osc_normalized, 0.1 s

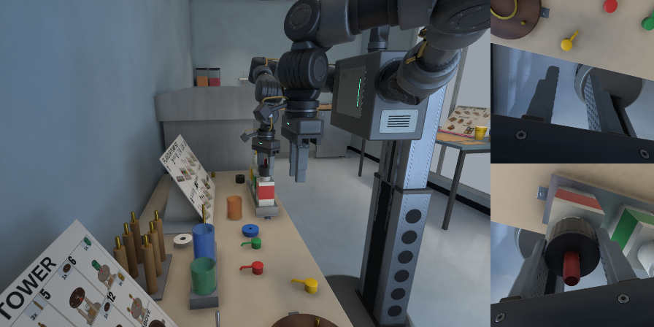R 442 41 173, 0 0 -100, 55 -83 0, 47. L 423 456 302, 0 0 -100, 10 -100 0, 28. Base. Camera 552 981 486, -4 -96 -29, -100 4 -1

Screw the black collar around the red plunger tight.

[0.000, 0.000, 0.003, 0.000, 0.001, 0.005, -0.04, 0.000, 0.000, 0.000, 0.000, 0.000, 0.000, 0.48, 0.000, 0.000, 0.000]
